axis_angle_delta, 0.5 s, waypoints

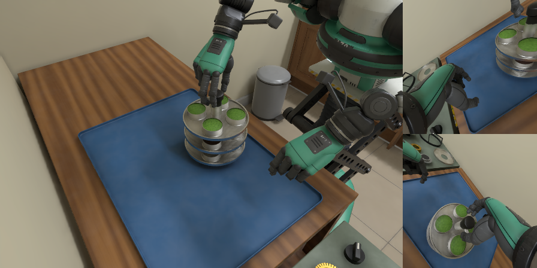R 533 -9 1021, -1 0 -100, 85 52 -1, 52, tips 15 13 124, 24 80 125, 6 80 125, -10 41 61, -22 40 54. L 471 202 935, -1 -25 -97, -100 0 1, 31, tips 15 -15 124, 15 -79 125, 6 -43 74, -9 -40 66, -21 -39 60. Camera 814 461 1410, -32 -64 -69, -89 45 -1

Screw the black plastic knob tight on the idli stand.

right position: 0.7 -3.8 3.7; rotation: -0.07 -0.02 -1.00 6.9; gripper: 5.0; thumb: 0.0 0.1 0.0; index: 0.0 -0.1 0.0; middle: 0.0 -0.1 0.0; ring: 0.0 -0.1 0.5; little: 0.1 0.0 0.5
left position: 0.0 0.0 0.0; gripper: 3.2; thumb: 0.0 0.0 0.0; index: 0.0 0.0 0.0; middle: 0.0 0.0 0.0; ring: 0.0 0.0 0.0; little: 0.0 0.0 0.0
